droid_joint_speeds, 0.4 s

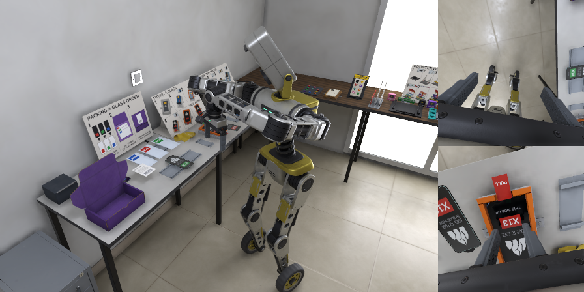R joints 98 47 117 105 94 57 93, 36 -582 71, 0 0 -100, 90 43 0, 40. L joints 110 13 -87 90 -70 97 -102, 403 -5 356, 0 0 -100, 0 -100 0, 110. Torso joints 467. Base. Camera 990 938 1021, -46 -71 -53, -84 54 0

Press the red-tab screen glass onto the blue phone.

[-0.04, 0.02, 0.01, -0.19, -0.10, 0.02, 0.19, 0.64, 0.00, 0.00, 0.00, 0.00, 0.00, 0.00, 0.00, 0.00, 0.000, 0.000, 0.000, 0.000]
